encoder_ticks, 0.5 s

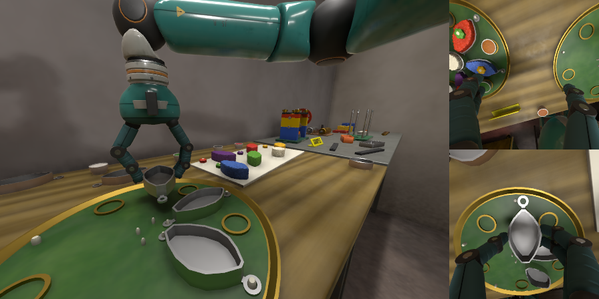R joints 112 36 -73 95 -90 91 -17, 469 24 62, 0 0 -100, 19 -98 0, 49, tips 0 -33 145, 12 32 146, -12 33 146. L joints 113 103 -69 137 -69 89 -28, 347 284 155, 1 1 -100, 0 -100 -1, 126, tips 0 75 145, 12 -74 147, -12 -74 147. Torso joints 389. Base. Camera 186 -24 165, 94 -26 -23, -26 -96 0
3321,2452,1216,3131,1028,3079,1856,49,0,-33,145,12,32,146,-12,33,146,3333,3214,1261,3610,1263,3066,1727,126,0,75,145,12,-74,147,-12,-74,147,389,0,0,2048

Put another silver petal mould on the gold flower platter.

3309,2425,1205,3113,1007,3060,1867,34,0,-22,143,12,24,146,-12,24,146,3333,3215,1261,3610,1263,3065,1726,126,0,75,145,12,-74,147,-12,-74,147,389,0,0,2048
